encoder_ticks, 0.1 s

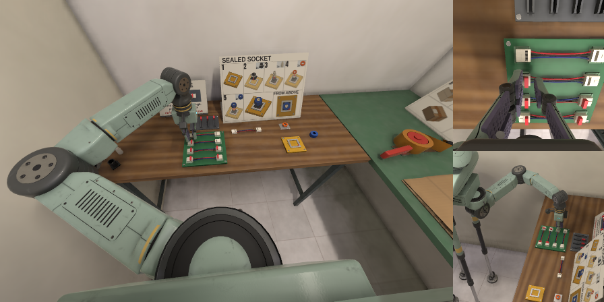R joints -66 94 84 106 84 94 139, 699 105 838, 0 0 -100, 0 -100 0, 17. Torso joints 604. Base. Camera 230 -7 1325, 60 -6 -79, -9 -100 0
1298,3120,3004,3256,3006,3122,3632,17,604,0,0,2048

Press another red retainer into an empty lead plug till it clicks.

1383,3133,3006,3168,3002,3127,3634,17,604,0,0,2048
